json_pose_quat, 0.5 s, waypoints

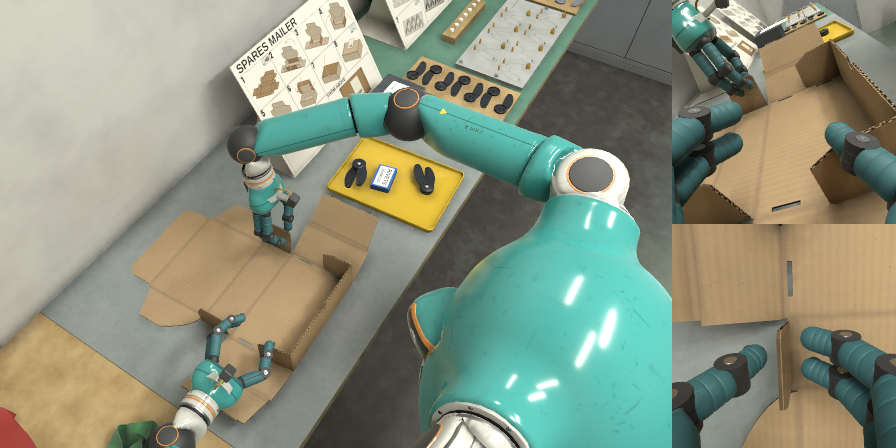R 547 -107 866, -24 -1 -97, -5 100 0, 22, tips 0 -20 146, 12 19 147, -12 19 147. L 442 129 893, 11 -98 -15, -89 -3 -46, 54, tips 0 36 145, 12 -35 146, -12 -36 147. Base. Camera 35 472 1881, 33 -51 -79, -84 -54 -1
{"right": {"position": [0.547, -0.107, 0.866], "rotation": [0.121, 0.023, -0.992, 0.004], "gripper": 0.022, "thumb": [0.000, -0.020, 0.146], "index": [0.012, 0.019, 0.147], "middle": [-0.012, 0.019, 0.147]}, "left": {"position": [0.442, 0.129, 0.893], "rotation": [0.308, 0.425, -0.626, 0.577], "gripper": 0.054, "thumb": [0.000, 0.036, 0.145], "index": [0.012, -0.035, 0.146], "middle": [-0.012, -0.036, 0.147]}, "base": [0.000, 0.000, 0.000]}

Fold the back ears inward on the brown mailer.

{"right": {"position": [0.548, -0.107, 0.866], "rotation": [0.122, 0.023, -0.992, 0.004], "gripper": 0.011, "thumb": [0.000, -0.014, 0.146], "index": [0.012, 0.014, 0.147], "middle": [-0.012, 0.013, 0.147]}, "left": {"position": [0.441, 0.129, 0.887], "rotation": [0.302, 0.424, -0.630, 0.576], "gripper": 0.063, "thumb": [0.000, 0.045, 0.146], "middle": [-0.012, -0.036, 0.146]}}
